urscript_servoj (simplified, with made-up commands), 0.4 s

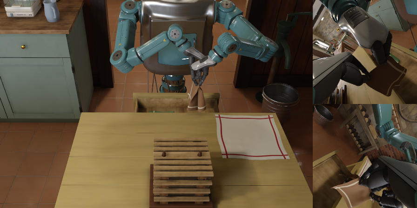R joints 75 9 -59 116 57 -87 -6, 424 76 963, 32 -1 -95, 1 100 0, 0, tips 14 39 125, 16 52 126, 6 45 62. L joints 81 35 -57 104 90 -78 -30, 493 76 965, 12 0 -99, 1 100 0, 0, tips 16 -40 124, 16 -55 125, 7 -45 63. Torso joints 229. Base. Camera 1661 -116 1779, -78 0 -62, 0 100 0
right: servoj([1.3058, 0.1643, -1.0281, 2.0237, 0.9913, -1.5113, -0.1053])
right: rq_move(255)
right: set_thumb([0.014, 0.039, 0.125])
right: set_index([0.016, 0.052, 0.126])
right: set_middle([0.006, 0.045, 0.062])
left: servoj([1.4149, 0.6124, -0.9888, 1.8213, 1.5782, -1.3687, -0.5177])
left: rq_move(255)
left: set_thumb([0.016, -0.040, 0.124])
left: set_index([0.016, -0.055, 0.125])
left: set_middle([0.007, -0.045, 0.063])
set_torso([0.229])
set_base([0.000, 0.000, 0.0000])

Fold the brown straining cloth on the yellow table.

right: servoj([1.3057, 0.1604, -1.0295, 2.0269, 0.9902, -1.5136, -0.0990])
right: rq_move(254)
right: set_thumb([0.017, 0.062, 0.116])
right: set_index([0.021, 0.031, 0.117])
right: set_middle([0.006, 0.045, 0.063])
left: servoj([1.4123, 0.6198, -0.9864, 1.8314, 1.5790, -1.3689, -0.5117])
left: set_thumb([0.017, -0.057, 0.117])
left: set_index([0.020, -0.036, 0.118])
